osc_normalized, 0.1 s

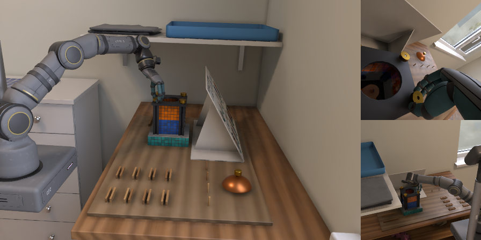R 433 357 997, 0 0 -100, 63 -78 0, 19, tips 13 23 104, 20 53 105, 5 55 105. Base. Camera 601 -832 1344, -6 94 -34, 100 7 3

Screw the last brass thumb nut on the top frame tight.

[0.000, 0.000, 0.000, -0.011, 0.003, 0.050, 0.54, 0.000, -0.019, 0.000, 0.000, 0.014, 0.000, 0.000, 0.013, 0.000, 0.000, 0.000, 0.000]
